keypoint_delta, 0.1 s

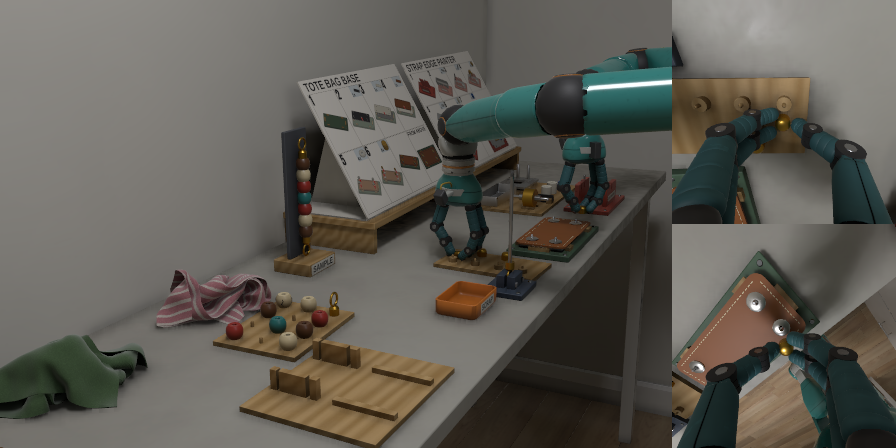R 483 417 1593, 0 100 -1, 95 0 32, 8, tips 0 -13 145, 12 11 147, -12 12 147. L 215 460 1451, 1 100 0, -80 1 61, 14, tips 0 17 145, 12 -14 147, -12 -15 146. Base. Camera 484, -1 27 96, 100 3 0

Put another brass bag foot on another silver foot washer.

R500500500507500503492500498t500506497i500497499m500493498 L500501500507500494493500504t500495500i500505500m500504500 B500500500
